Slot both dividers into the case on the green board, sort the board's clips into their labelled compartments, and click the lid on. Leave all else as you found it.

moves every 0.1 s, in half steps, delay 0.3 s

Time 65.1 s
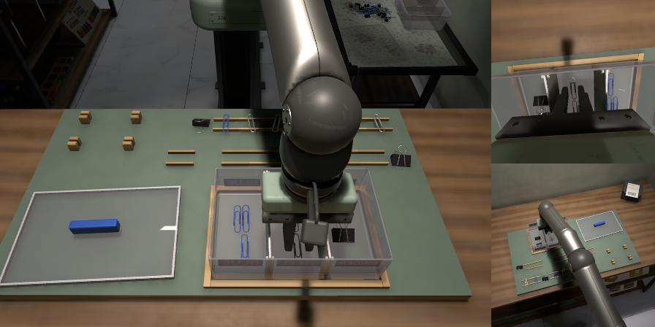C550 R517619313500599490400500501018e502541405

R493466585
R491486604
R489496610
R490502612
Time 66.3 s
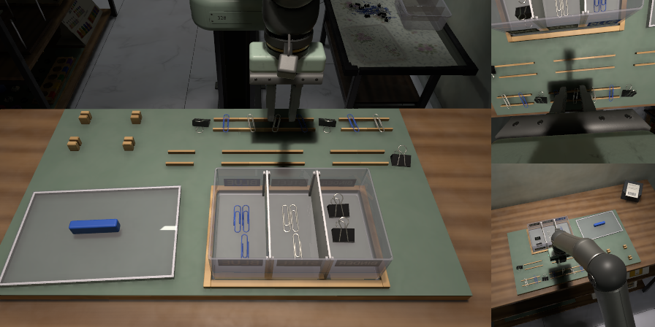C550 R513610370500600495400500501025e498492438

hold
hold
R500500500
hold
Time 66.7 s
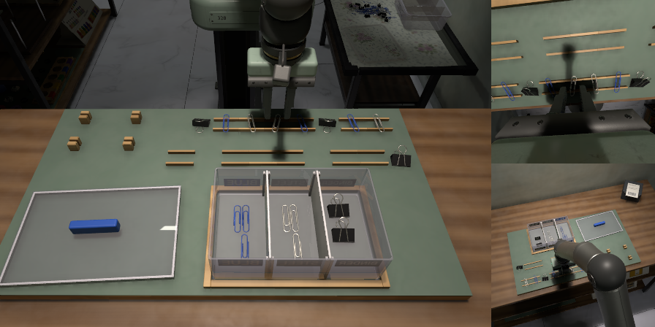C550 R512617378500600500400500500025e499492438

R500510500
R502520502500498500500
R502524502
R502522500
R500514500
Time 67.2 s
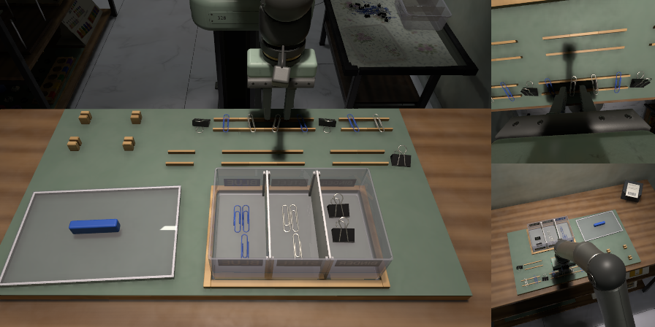C550 R512618378500600500400500500025e499492437

R500508500
hold
hold
R500500500500500500475
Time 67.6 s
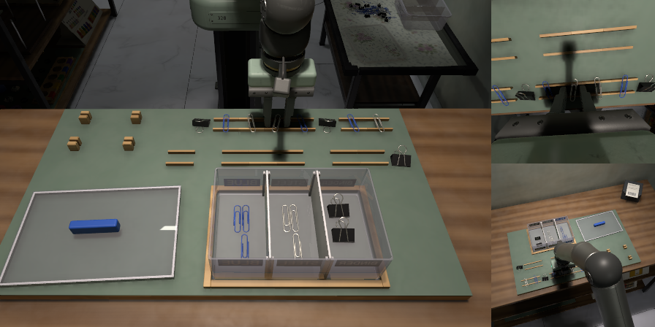C550 R512622378500600500400500500025e499495435

hold
hold
hold
hold
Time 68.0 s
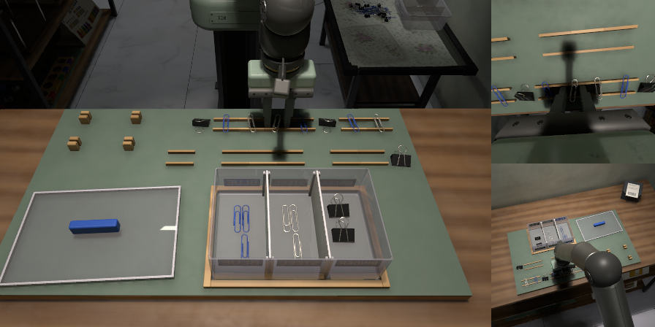C550 R512623378500600500400500500024e499495435

R500488496
R499472492
R501456470
R502448441
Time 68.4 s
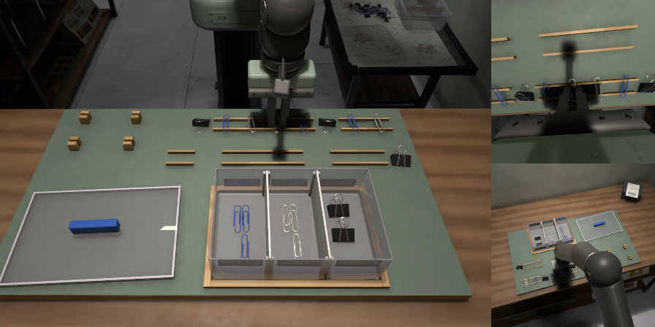C550 R512623378500600500400500500010e499495435

R504450419
R503458409
R504466405498500500500
R504472403496500500500
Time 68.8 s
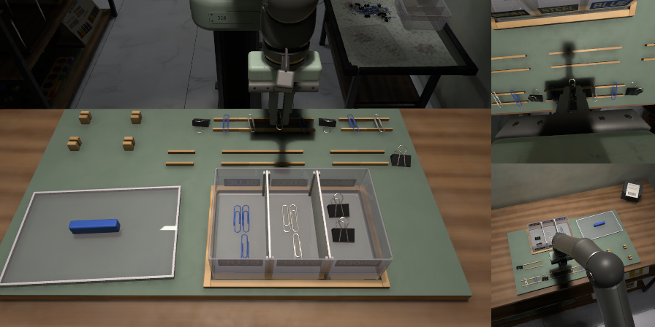C550 R512613369500600500400500500010e498494436

R504480401494500499500
R503486399494500499500
R503494399492502501500
R503500397490502501500
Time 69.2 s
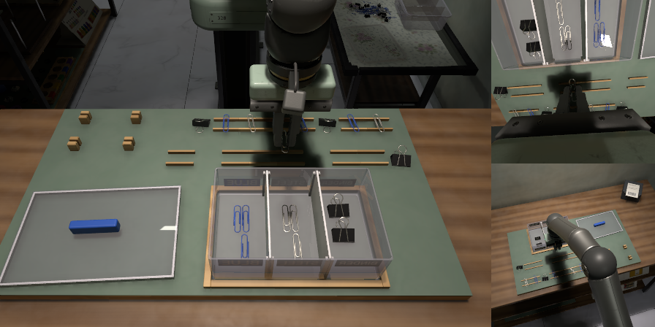C550 R513605348500600499400500500010e498502427

R503512399490500499500
R502528405490500499500
R501556434
R500578464496500500500
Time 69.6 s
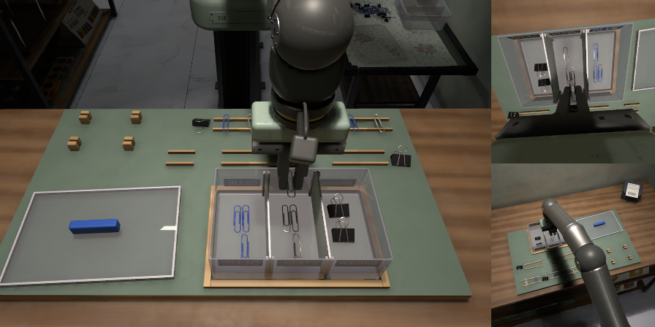C550 R513604325500600494400500500010e499517416

R500572484
R500550496
R500526500
hold
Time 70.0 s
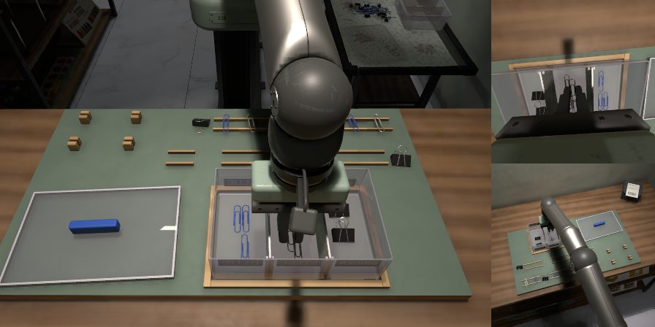C550 R513617313500600490400500500010e500537406

hold
R500500500500500500510
R500500500500500500508
hold
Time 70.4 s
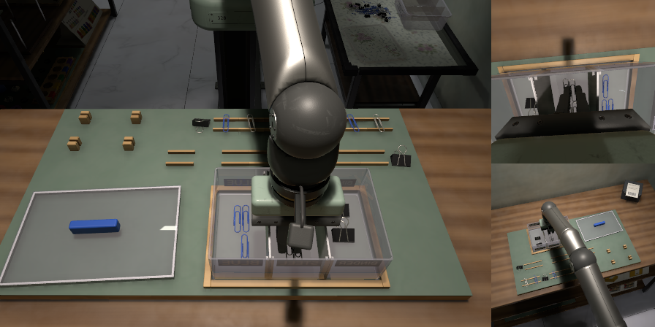C550 R513622312500599490400500500010e500541405

hold
R500498500
R500484500
R500464500
R501436510
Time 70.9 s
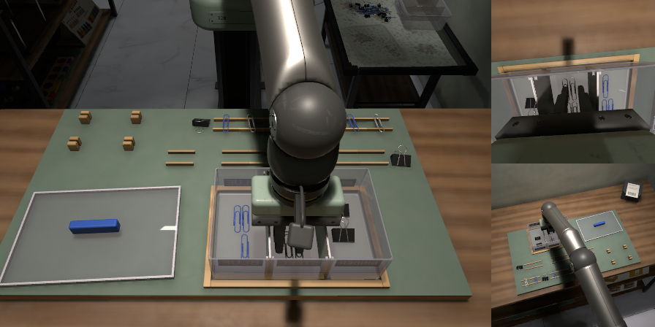C550 R513622312500599490400500500018e500541405

R505416526500500500507
R510428555
R513462589
R515488607
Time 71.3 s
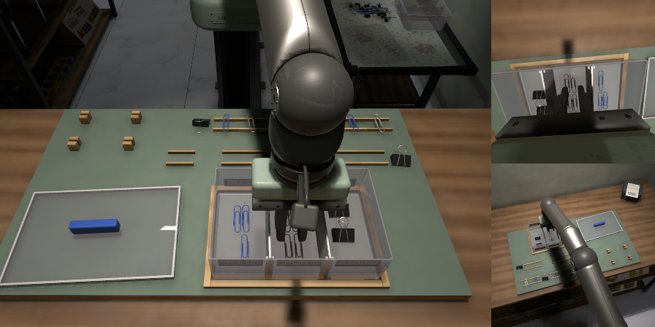C550 R514612314500599490400500500018e500536407

R518500611502500500500
R516510611506500499500e496430557
R516514611508500499500
R515520609508500501500
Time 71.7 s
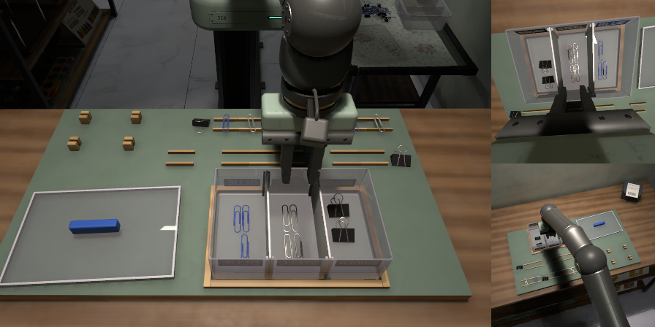C550 R517604334500599489400500500025e501512419

R520524611510500501500
R517530607510500501500
R515534603510500501500
R510534575508500499500
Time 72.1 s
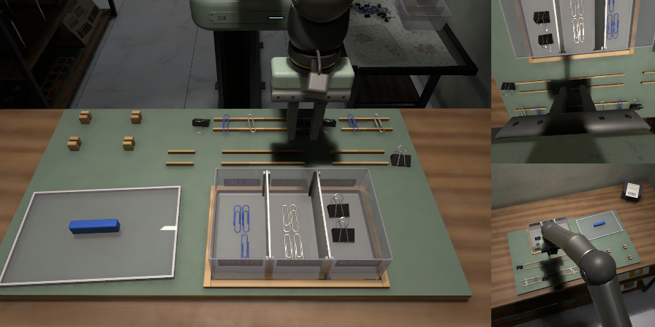C550 R521608358500600494400500500025e501498432

R506534542
R502524518
hold
hold
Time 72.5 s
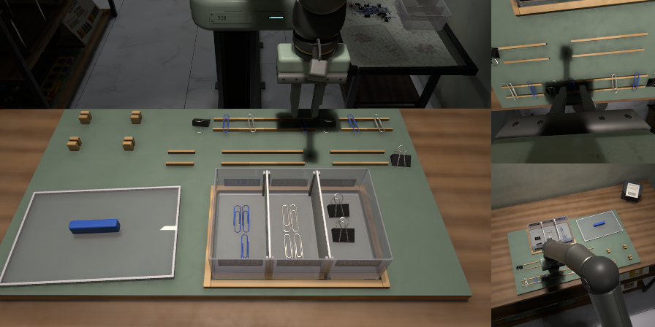C550 R524615377500600499400500500025e503493438

hold
R500512498502498502500
R500524498
R502526498
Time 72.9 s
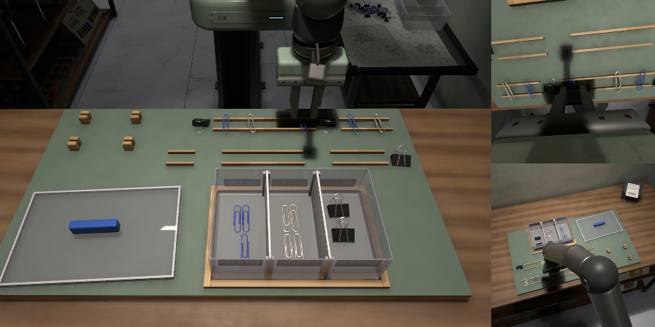C550 R525617378500600499400500500025e504493438

R500520500
R500514500
R500508498
hold
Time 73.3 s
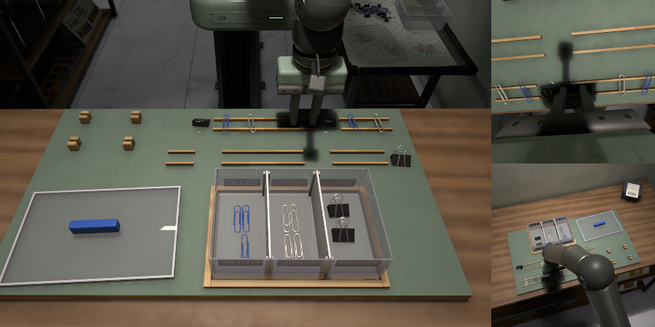C550 R525621378500600501400500499025e505495435

hold
R500500502500500500475
hold
hold
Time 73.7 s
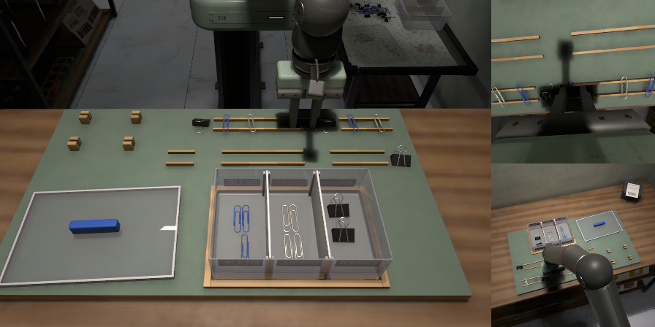C550 R525623378500600500400500499025e505496434

hold
R500498498
R497484494
R495466486
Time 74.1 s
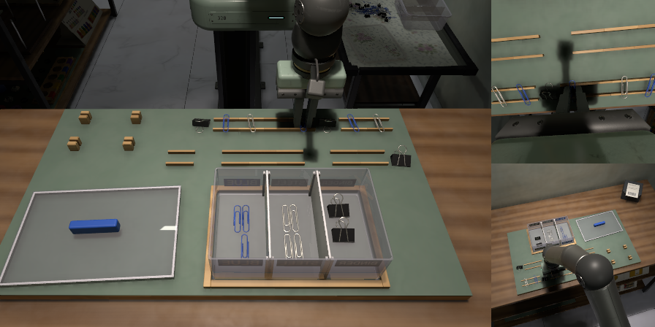C550 R525623378500600500400500499010e505496434

R482452462
R471448433
R463454415
R460460410
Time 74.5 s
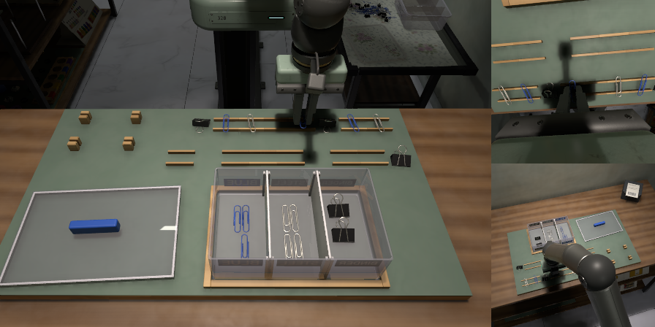C550 R524618375500600500400500499010e504495436

R458466406
R458474406498500500500
R458482404496500500500
R456488402494500501500
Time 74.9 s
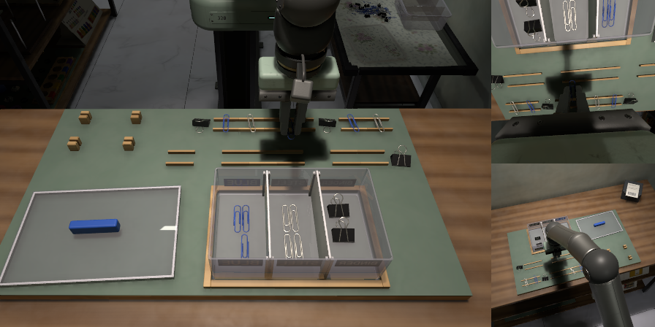C550 R515608357500600501400500500010e499498431

R455496400494500499500
R455502400494502499500
R458512402494502501500
R462524409494500501500
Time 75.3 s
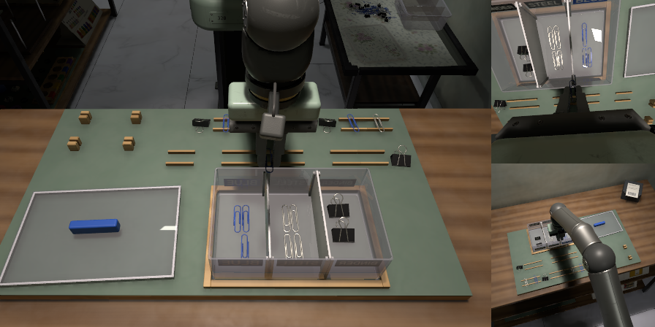C550 R505604336500600498400500499010e495509421

R473556434494500501500
R484582463
R496574484
R500550496
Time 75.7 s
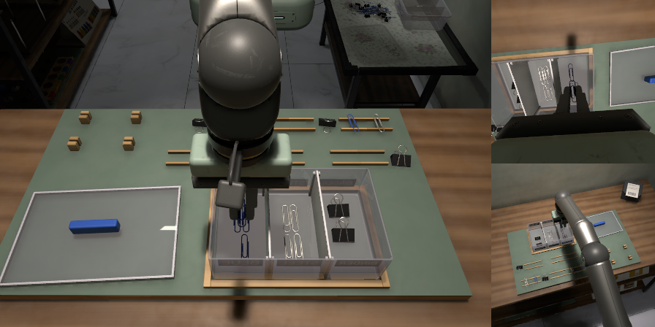C550 R495608315500600495400500500010e491530408

R502524500
hold
R500500500
hold
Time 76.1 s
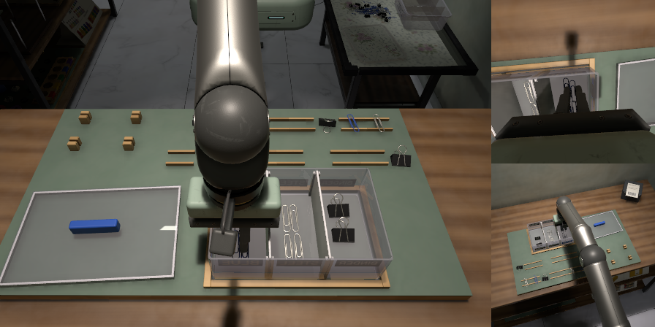C550 R494622313499600494400499500010e490542404

R500500500500500500510
R500500500500500500508
hold
hold
R500498500
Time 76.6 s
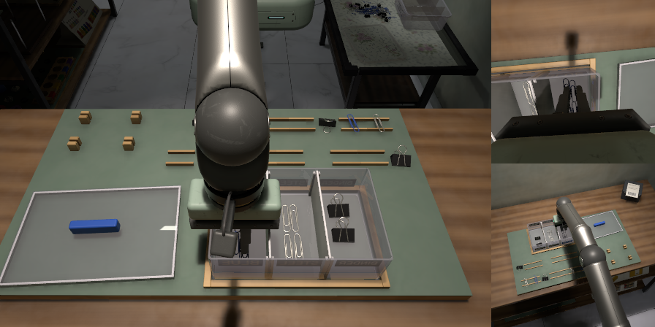C550 R494622312499600494400499500021e490542404

R500482500
R500460502
R501430514
R503414530500500500506
R506434560
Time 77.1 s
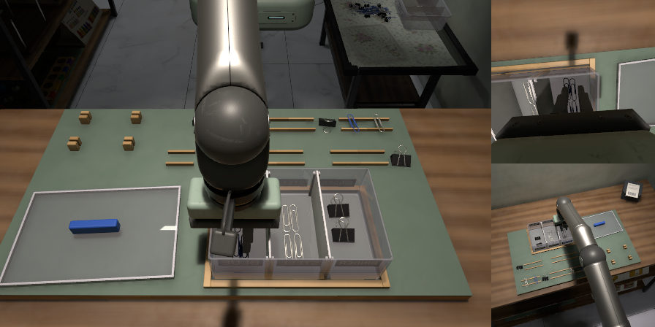C550 R494621312499600494400499500018e490541404

R507468588
R507488606
R507500610
R508512612504500500500
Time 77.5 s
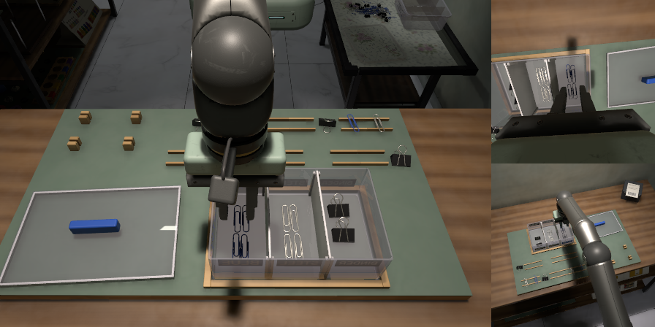C550 R495606320499600493400499500024e490524411

R508516612506500499500
R507520610506500499500
R507524610508500499500
R507530608508500501500
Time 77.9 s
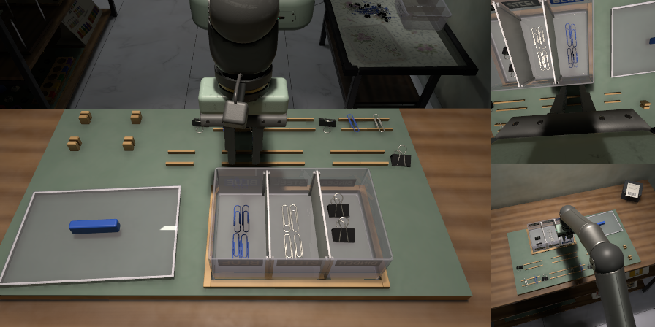C550 R497605343500600493400500500024e491502426

R506534600506500501500
R505534570506500499500
R502532538
R502524516
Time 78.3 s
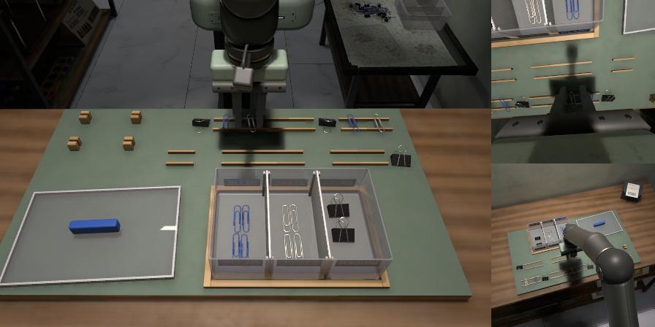C550 R499611368500600498400500500024e492492437

hold
hold
hold
R500510500
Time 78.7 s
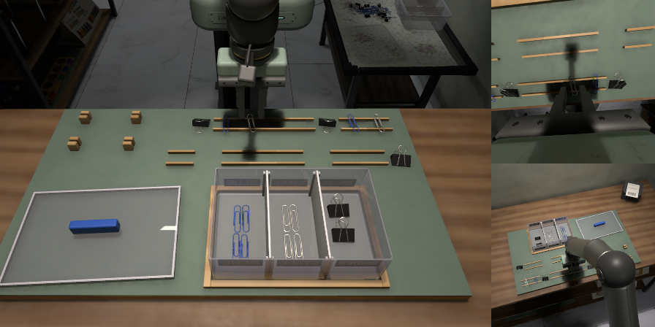C550 R500617378500600500400500500024e492491438

R498520498
R498524498
R500520500
R500514500
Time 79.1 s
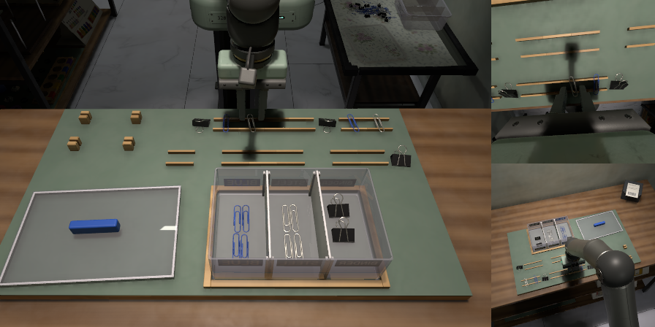C550 R500619378500600500400500500024e492492438

R500506500
R500502500
R500500500500498500476
R500500500
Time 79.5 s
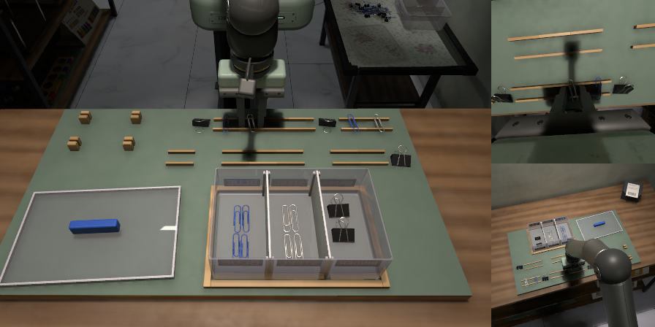C550 R500623378500600500400500500024e493494435

hold
hold
R500498500
R502484496
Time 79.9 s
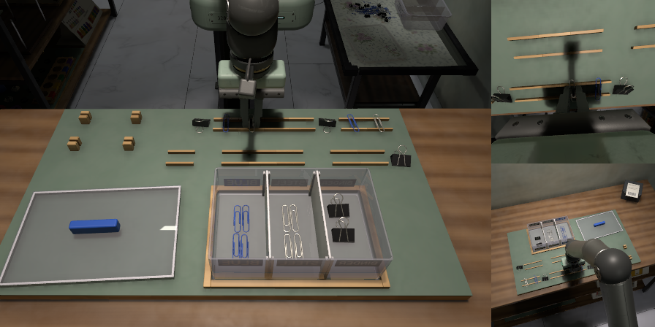C550 R500623378500600500400500499010e492494435

R505468485
R512456459
R521450431
R527456415
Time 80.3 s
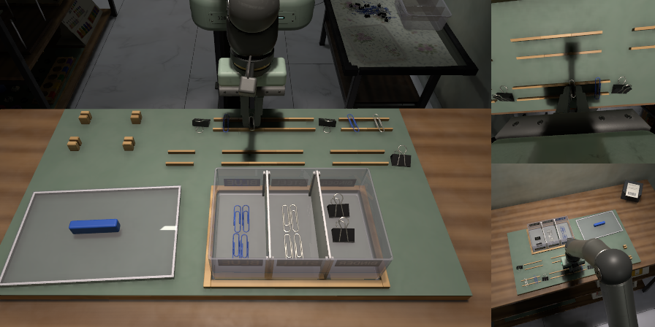C550 R500620377500600500400500499010e492494435

R528462407
R528466405
R528468405
R530474404498502500500
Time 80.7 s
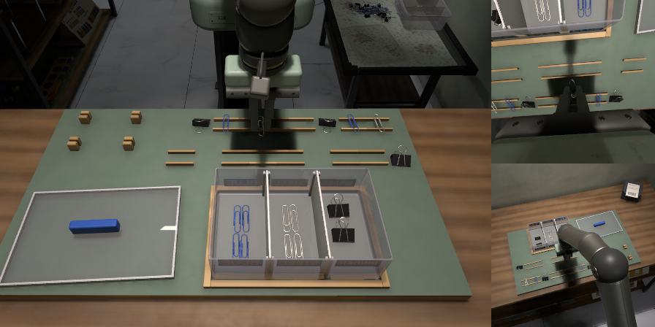C550 R505610362500600501400500499010e494495433

R530482402
R528504407
R523530417
R516562444
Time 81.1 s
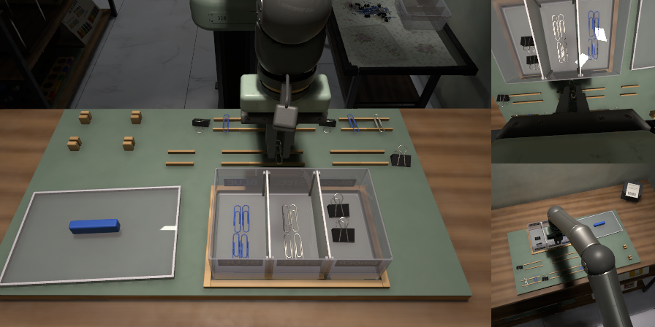C550 R511603340500600501400500500010e497506423

R507584475
R501574494
R500550498
R500522500
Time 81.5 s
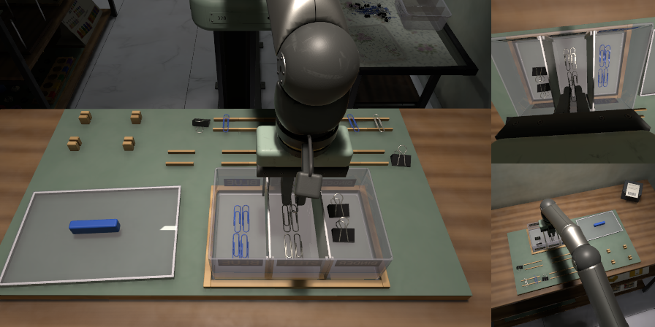C550 R515613325500600501400500500010e500526411

hold
R500498500
hold
R500502500500500500510
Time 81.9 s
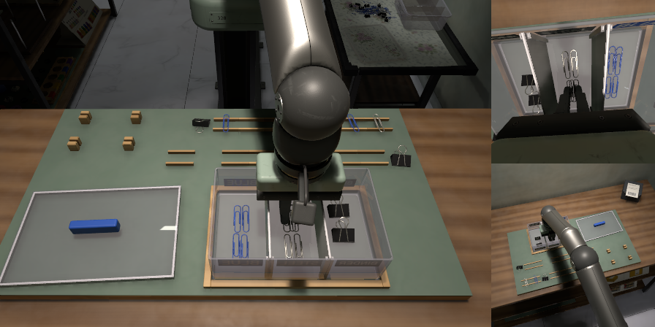C550 R515622325500600500400500500010e501532408

R500500500500500500508
hold
hold
R498496500
